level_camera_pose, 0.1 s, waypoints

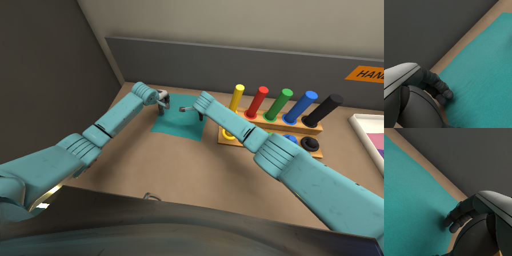R 52 581 458, 0 100 2, 20 -2 98, 50, tips 15 14 125, 21 79 125, 4 79 126. L -141 582 499, 1 100 1, -21 1 -98, 51, tips 15 -14 125, 21 -80 125, 4 -80 125. Base. Head 9 57. Camera 1413, 0 84 54, 100 0 0
R513645365500600502520498598050t500500500i500500500m500500500 L465645375501600501479501402051t500500500i500500500m500500500 B500500500 E500500

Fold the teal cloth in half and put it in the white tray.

R513648365500600502521498598050 L465648375500600500479500402051 E499500
